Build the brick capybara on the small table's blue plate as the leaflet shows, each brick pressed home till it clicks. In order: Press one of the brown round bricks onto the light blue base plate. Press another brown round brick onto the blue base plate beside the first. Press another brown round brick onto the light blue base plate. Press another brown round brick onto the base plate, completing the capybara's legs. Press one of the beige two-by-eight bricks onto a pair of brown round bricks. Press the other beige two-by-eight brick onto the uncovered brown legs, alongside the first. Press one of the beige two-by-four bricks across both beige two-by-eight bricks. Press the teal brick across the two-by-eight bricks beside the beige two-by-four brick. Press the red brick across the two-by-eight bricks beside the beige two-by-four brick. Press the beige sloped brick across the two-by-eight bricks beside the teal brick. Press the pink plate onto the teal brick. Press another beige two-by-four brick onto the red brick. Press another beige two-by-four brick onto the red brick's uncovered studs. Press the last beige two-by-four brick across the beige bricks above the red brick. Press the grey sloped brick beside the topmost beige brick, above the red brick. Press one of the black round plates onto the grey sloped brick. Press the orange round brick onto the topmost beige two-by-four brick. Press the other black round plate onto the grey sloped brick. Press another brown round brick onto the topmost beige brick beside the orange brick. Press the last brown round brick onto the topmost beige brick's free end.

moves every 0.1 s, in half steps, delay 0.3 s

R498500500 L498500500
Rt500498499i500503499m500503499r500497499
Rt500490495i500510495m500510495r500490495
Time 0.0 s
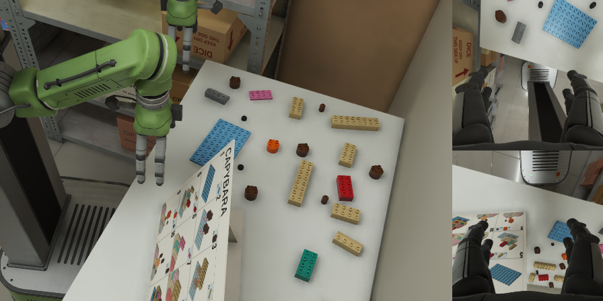C552 R480703409500600500510500600126t518426647i518574647m482574647r482426647e407666408 L489704489500600500490500400126t518574647i518426647m482426647r482574647e418664507

Rt500481488i500520489m500520489r500480489
Rt500476483i500524484m500524484r500476484
Rt500481485i500520486m500520486r500480486
Rt500490491
hold
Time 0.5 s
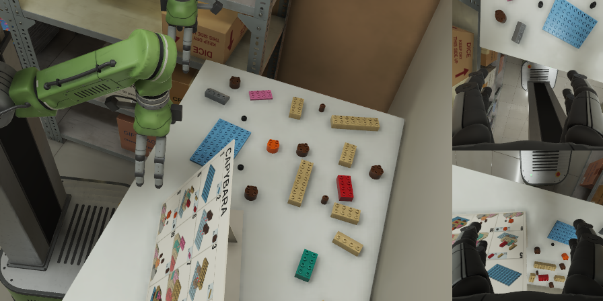C552 R480703409500600500510500600126t518413639i518587640m482587640r482413640e407666408 L489704489500600500490500400126t518574647i518426647m482426647r482574647e418664507

Rt500500499
Rt500501500
R501498508500492500500t500506505i500493504m500493504r500507504 L492514501500500502500
R505496519500478502500t500512510i500487508m500487508r500513508 L480536503503500504500
R510500533500464502500t500512509 L470550505505500503500
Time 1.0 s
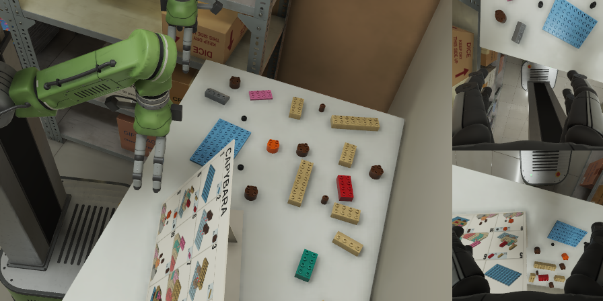C552 R480703409500600500510500600126t518399627i518602629m482602629r482398629e407666408 L489704489500600500490500400126t518574647i518426647m482426647r482574647e418664507

R514504544500456502500t500512509i500488507m500488507r500512507e522504500 L467558508505500505500e483514505
R514510548498452502500t500512508i500490507m500490507r500510507 L465560508505500505500
R515512550498450502500t500510507i500488508m500488508r500512508 L461562511505500505500
R515512550500450502500t500510506i500489507m500489507r500511507 L461562511505500503500
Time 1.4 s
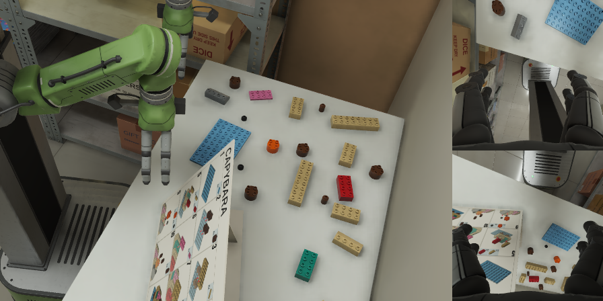C552 R481703413499600500494500600126t518409635i518592635m482592635r482408635e409665408 L485710490498600502490502401126t518574647i518426647m482426647r482574647e415667508

R514512548500450502500t500508504i500488505m500488505r500512505 L461564511505500503500
R514512548500452502500t500507502i500488503m500488503r500512503 L460566513505500503500
R514514548498452502500t500506501i500490501m500490501r500510501 L458566515507500505500
R514514548498450502500t500505500i500489500m500489500r500511500 L458566515507500503500
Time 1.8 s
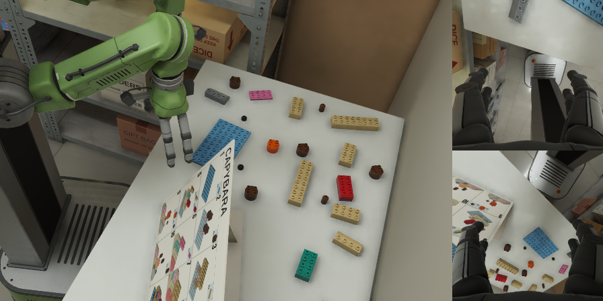C552 R485706423497600498458501591126t518422644i518579644m482579644r482421644e415666408 L478724492494600506490505401126t518574647i518426647m482426647r482574647e408671510

R516514548498450502500t500504500i500488500m500488500r500512500 L458568515507500503500
R516514548498452502500t500506500i500488500m500488500r500512500 L456570518507500503500
R518514548498452500500t500510500i500488500m500488500r500513500 L455570520506500501500
R518514546498450500500t500510500i500488500m500488500r500512500 L455568520504500501500
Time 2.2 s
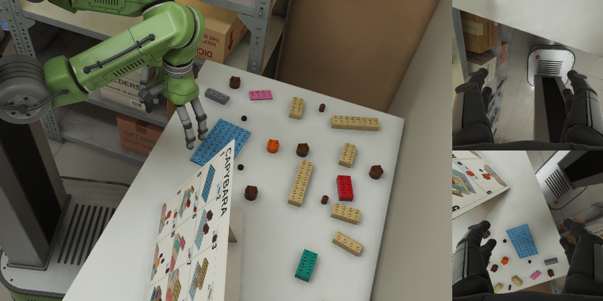C552 R488709434496600495427500568119t518431647i518565647m482565647r482435647e421665411 L469739495491599510490509401126t518574647i518426647m482426647r482574647e401675513

R518514546498450500500t500509500i500488500m500488500r500512500 L455570522504502501500
R518514546500450500500t500509500i500488500m500488500r500512500 L455572522506502499500
R518512546500452500500t500509500i500488500m500488500r500512500 L457570521506500499500
R518514546498452498500t500510500i500488500m500488500r500512500 L457570523506500499500
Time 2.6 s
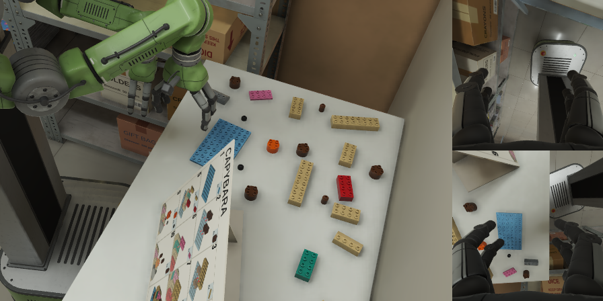C552 R492713445496600491407500536094t518441647i518551646m482551646r482450646e428665416 L459754499489598515490514401126t518574647i518426647m482426647r482574647e395678516

R520514545498450498500t500510500i500489500m500489500r500511500 L455570524504500497500
R522514545498450498500t500510500i500495500m500495500r500505500 L455570524504500497500
R520514545498450498500t500510500i500496500m500496500r500504500 L455570524504500497500
R519514543498452498500t500512500 L455568524504500497500
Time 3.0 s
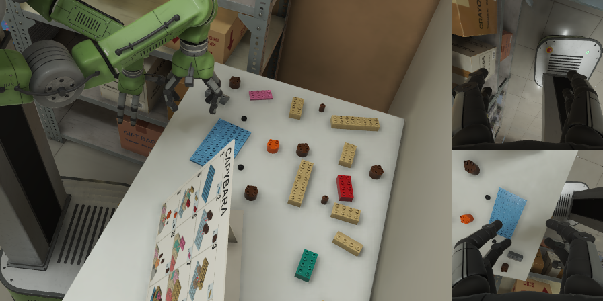C552 R496715454499599489400499504072t518450647i518538646m482538646r482462646e433665421 L451768504489598519489518402126t518574647i518426647m482426647r482574647e391680518

R521514543500452498500t500503499i500493499m500493499r500507499 L455566524504502497500
R521516543499450496500t500512497i500479494m500479494r500521494 L455566524
R521516543499450496500t500503500i500500501m500500501r500499500 L457566523501500496500
R521514541499450496500t500509499i500493499m500493499r500506499e514490522 L455564522501500496500
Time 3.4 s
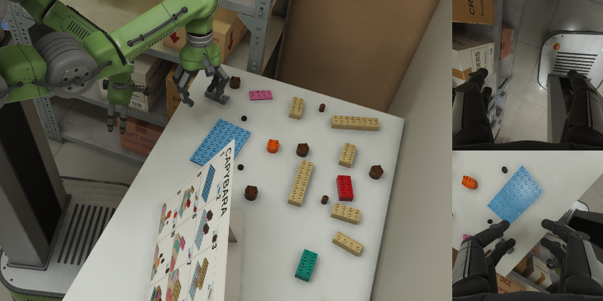C552 R502719465505599486407499462049t518465647i518530647m482530647r482470647e438665427 L440786510490597522489521403126t518574647i518426647m482426647r482574647e388682520

R521514541499450496500t500498502i500511503m500511503r500489503e514490522 L455562522501500496500e500506502
R521514543499450496500t500498501 L457558519
R523514543499452496500 L456554518500500498500
R523514541499452496500 L458552517499502496500
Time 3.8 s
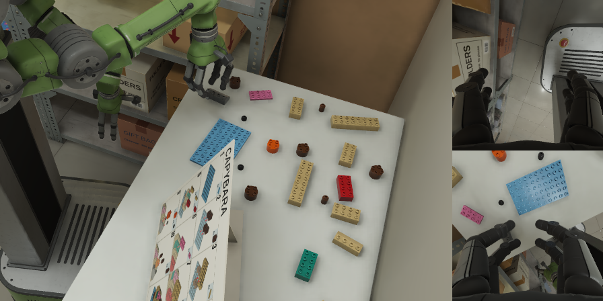C552 R507723475511599488428500430033t518473646i518522646m482522646r482478645e441664433 L431801516492597524489523403126t518574647i518426647m482426647r482574647e387684521

R523514539499450496500 L456550516
R523514541501450496500 L458546513498500498500
R523514541501450496500 L457540511496500499500
R523514541501450496500 L457536509496500499500
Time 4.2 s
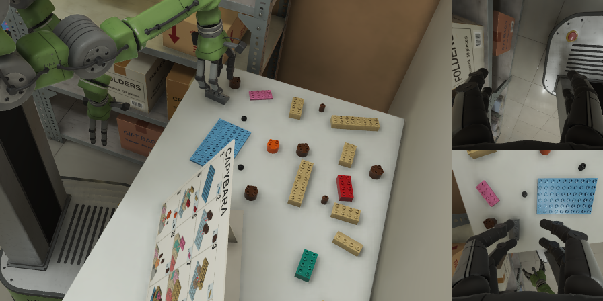C552 R512726484517598491455499411041t518471647i518528647m482528647r482472647e445663438 L422812520494597524490524403126t518574647i518426647m482426647r482574647e390687520

R525514540501450496500 L459534509496500499500
R525514538501450496500 L461530507494500499500
R527514538501452496500 L463526506494500501500
R527514538504452497500 L464522504494500501500
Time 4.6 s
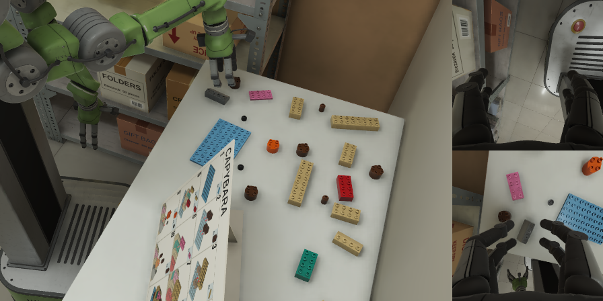C552 R518730494521598499496499400042t518471647i518529647m482529647r482471647e449662443 L412823523495597522489521403126t518574647i518426647m482426647r482574647e393690519

R527514538504450497500 L464520502494500501500
R524512533504456497500 L464516500494498503500
R519510527504464497500 L467512497494498503500e527508489
R511506516502478498500 L477506498494500501500e521504492
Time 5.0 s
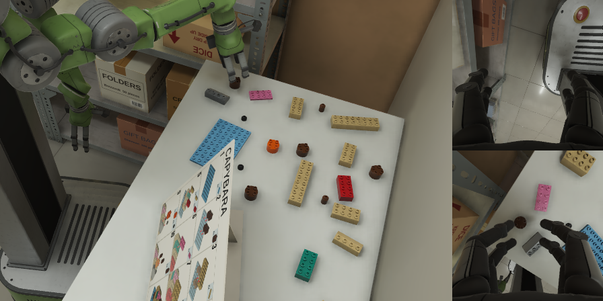C552 R524733504522597507533499406042t518471647i518529647m482529647r482471647e455659447 L404830525495598518489517402126t518574647i518426647m482426647r482574647e397692518

R503500504502492498500 L488502498e510502498
R498498498 L496500499
hold
hold
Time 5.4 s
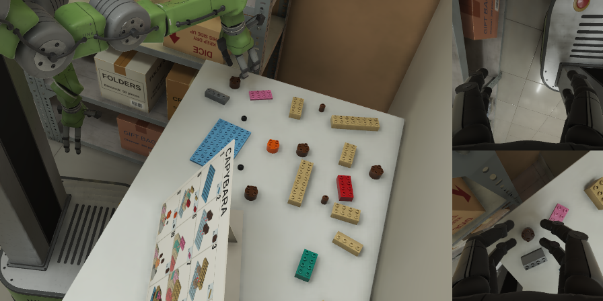C552 R529736511521597514558500418042t518471647i518529647m482529647r482471647e460656451 L397832524494599514490513401126t518574647i518426647m482426647r482574647e401694516

hold
hold
hold
R497498496
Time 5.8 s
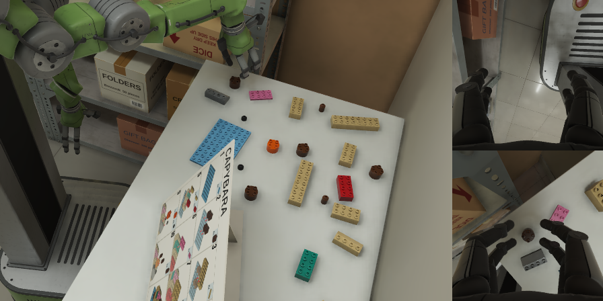C552 R528736511521597515558500418042t518471647i518529647m482529647r482471647e460656451 L397833524494599513490512401126t518574647i518426647m482426647r482574647e401694516

hold
hold
hold
R498510500
R498524498
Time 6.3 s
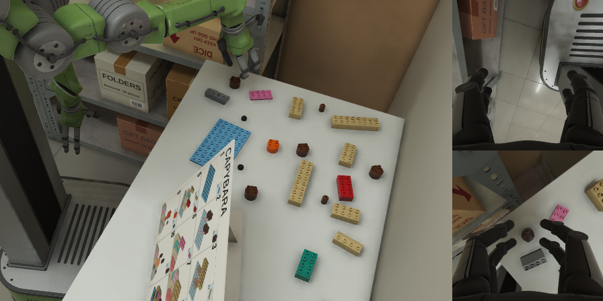C552 R528736510521597515558500418042t518471647i518529647m482529647r482471647e459657451 L397833524494599513490512401126t518574647i518426647m482426647r482574647e401694516

R498536498
R500540498
R498534498
R497526496
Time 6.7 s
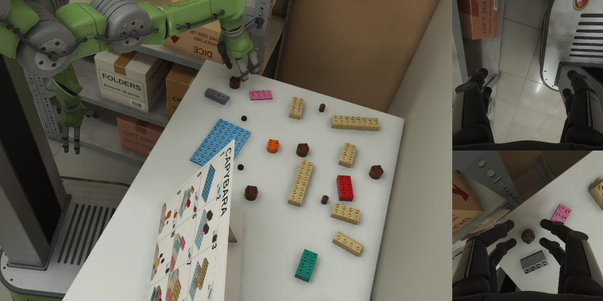C552 R528740510521597515558500418042t518471647i518529647m482529647r482471647e460657451 L397833524494599513490512401126t518574647i518426647m482426647r482574647e401694516

R498514498
hold
hold
hold
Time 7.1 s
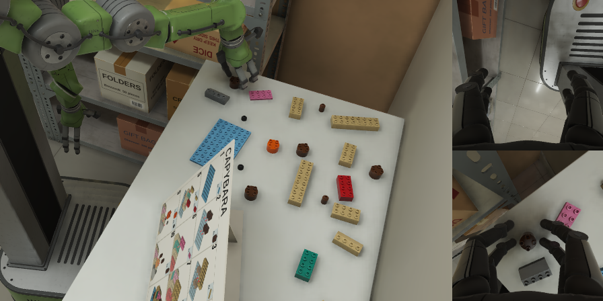C552 R528747510521597515558500418042t518471647i518529647m482529647r482471647e462658452 L397833524494599513490512401126t518574647i518426647m482426647r482574647e401694516

Rm500492502r500507502
Rm500484496r500516496
Rm500484496
Rm500484495r500516495
Rm500485495r500515495
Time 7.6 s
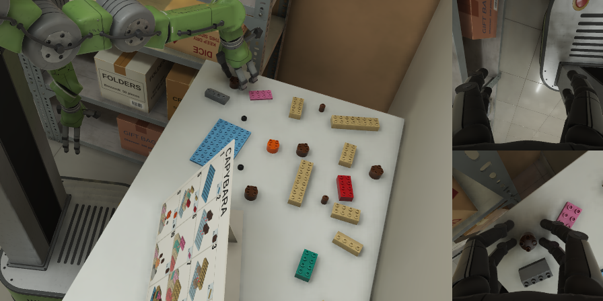C552 R528747510521597515558500418042t518471647i518529647m482526648r482474648e462658453 L397833524494599513490512401126t518574647i518426647m482426647r482574647e401694516

Rr500515495
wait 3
R498482498
R499464494500502500500
R498450476500506500500
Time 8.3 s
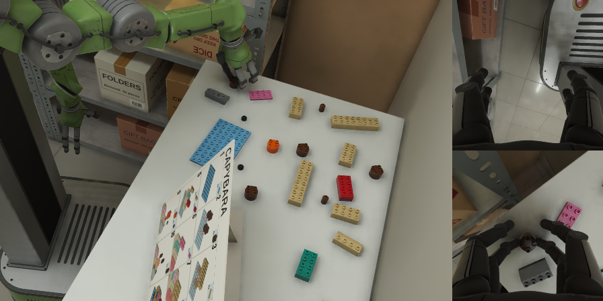C552 R528747510521597515558500418042t518471647i518529647m482521646r482479646e462658453 L397833524494599513490512401126t518574647i518426647m482426647r482574647e401694516

R498444454500508500500
R498454429500512500500
R499472409500514500500
R499486399498516500500
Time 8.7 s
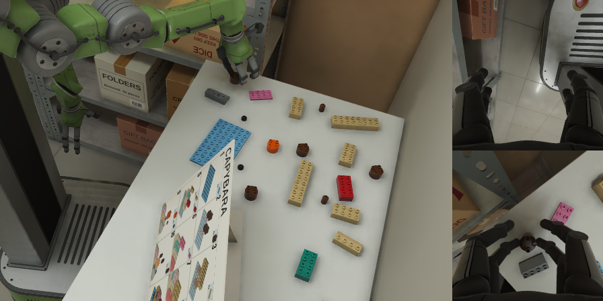C552 R528740509522597515556500417042t518471647i518529647m482521646r482479646e459659450 L397833524493599513490512401126t518574647i518426647m482426647r482574647e401694516

R499492399498516500500
R501496398498516500500
R499500401500516502500
R500508407500514502500
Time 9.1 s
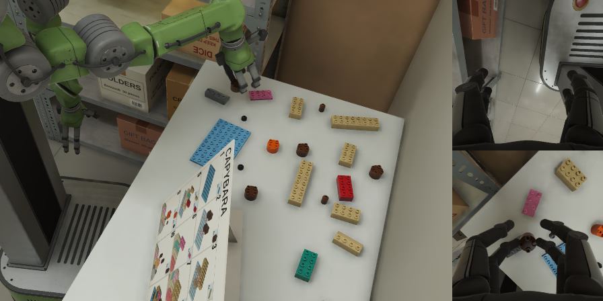C552 R528734493523596513549500413042t518471647i518529647m482521646r482479646e452663437 L397833524494599513490512401126t518574647i518426647m482426647r482574647e401694516

R500516417498514500500
R499522445498510500500
R499524472498506500500
R500516490
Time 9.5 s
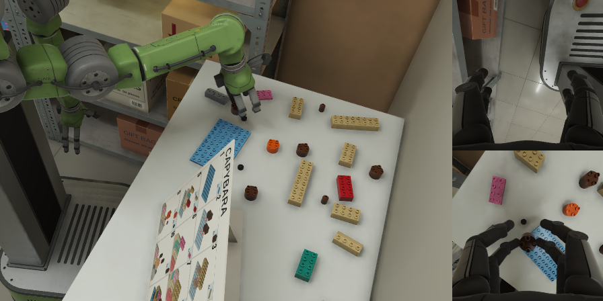C552 R529734469524597511537501407042t518471647i518529647m482521646r482479646e446667426 L397833524494599513490512401126t518574647i518426647m482426647r482574647e401694516

hold
hold
hold
R498506498502504500500
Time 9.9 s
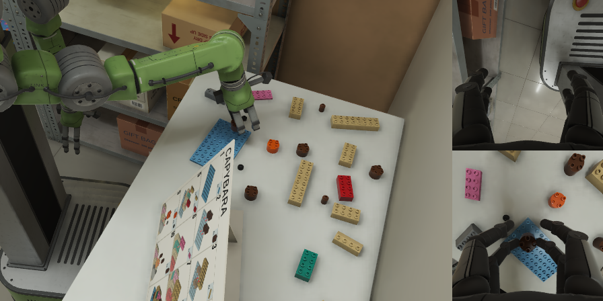C552 R529738461524597508533500405042t518471647i518529647m482521646r482479646e445670423 L397833524494599513490513401126t518574647i518426647m482426647r482574647e401694516

R497514496502506500500
R499518496
R500518498
R500514500
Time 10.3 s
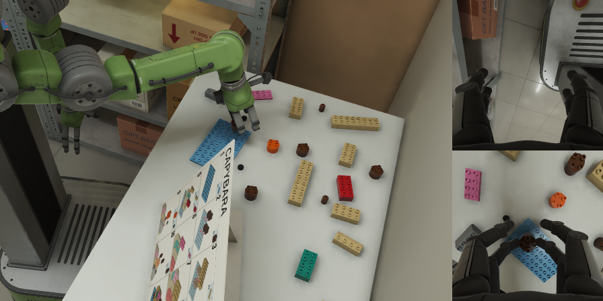C552 R529739462524597508531500405042t518471647i518529647m482521646r482479646e445670423 L397833524494599513490512401126t518574647i518426647m482426647r482574647e401694516

R498512500
R498510500
R498506498
R498506498
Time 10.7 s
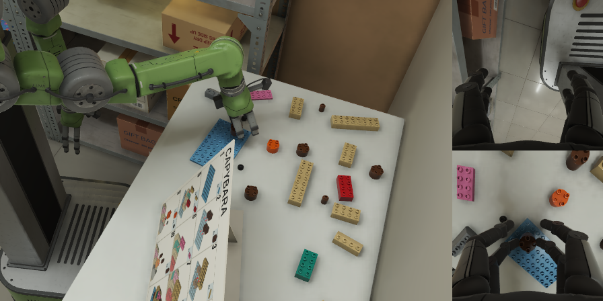C552 R529743461524597508530500405042t518471647i518529647m482521646r482479646e445671423 L397833524494599513490512401126t518574647i518426647m482426647r482574647e401694516

R498508498
R498508498
R498508498
hold
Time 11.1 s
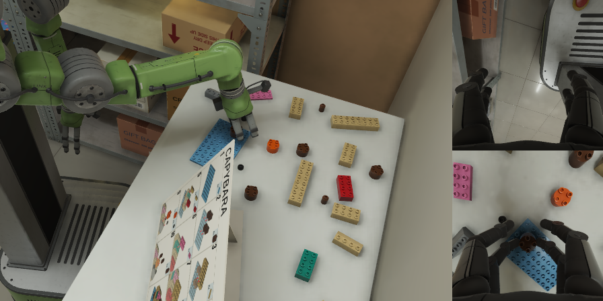C552 R529745461524597508530500405042t518471647i518529647m482521646r482479646e445672423 L397833524494599513490512401126t518574647i518426647m482426647r482574647e401694516

hold
R498500498m500489497r500511497
R498494498m500496499r500504499
R500494498m500501500r500499500
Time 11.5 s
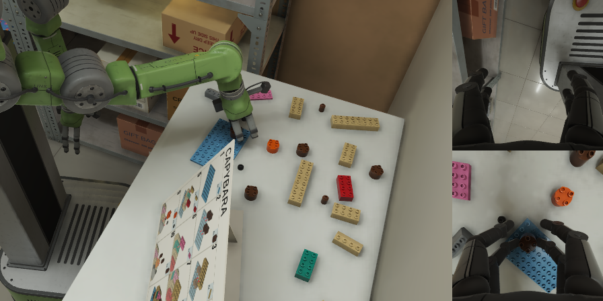C552 R529745461525597508530501405042t518471647i518529647m482521646r482479646e445672423 L397833524494599513490512401126t518574647i518426647m482426647r482574647e401694516

R500494498t500498500i500502500m500501500
R498494498t500497500i500503500m500502500r500499500
R498492500t500496500i500504500m500502500r500498500
R500488500m500503500r500497500
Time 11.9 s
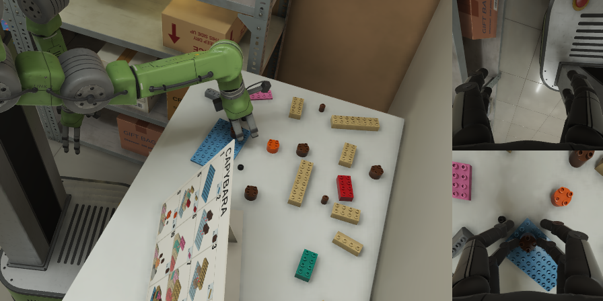C552 R529745461524597508530501405042t518471647i518529647m482523647r482477646e445672423 L397833524494599513490512401126t518574647i518426647m482426647r482574647e401694516

R500482498t500499500i500501500
R500480498t500501500m500506500r500494500
R500480500500502500500m500506500r500494500
Ri500499500
